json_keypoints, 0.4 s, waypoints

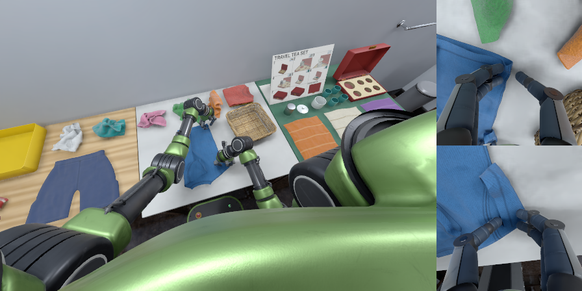R 345 -124 803, 0 0 -100, -9 -100 0, 24, tips 0 -21 145, 12 20 147, -12 20 146. L 625 -100 798, 0 1 -100, 26 -97 -1, 20, tips 0 19 146, 12 -18 147, -12 -18 146. Base. Camera 92 -18 1602, 42 -12 -90, -27 -96 0
{"right": {"points": [344.6, -124.0, 923.1, 346.9, -102.0, 803.1, 343.2, -145.7, 803.1], "thumb": [0.0, -21.2, 145.4], "index": [11.5, 19.9, 146.9], "middle": [-11.5, 19.6, 146.4]}, "left": {"points": [625.1, -100.4, 918.2, 630.0, -118.9, 798.1, 619.6, -80.5, 798.3], "thumb": [0.0, 19.3, 145.6], "index": [11.5, -17.7, 146.6], "middle": [-11.5, -17.6, 146.5]}, "base": [0.0, 0.0, 0.000]}

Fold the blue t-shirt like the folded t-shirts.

{"right": {"points": [345.0, -123.8, 922.6, 346.7, -109.3, 802.7, 344.2, -138.0, 802.6], "thumb": [0.0, -13.3, 145.4], "index": [11.5, 10.6, 147.0], "middle": [-11.5, 12.1, 146.4]}, "left": {"points": [624.9, -93.9, 916.2, 627.8, -105.6, 796.1, 621.2, -81.1, 796.3], "thumb": [0.0, 10.9, 145.6], "index": [11.5, -9.9, 146.5], "middle": [-11.5, -10.9, 146.4]}, "base": [0.0, -0.1, 0.000]}
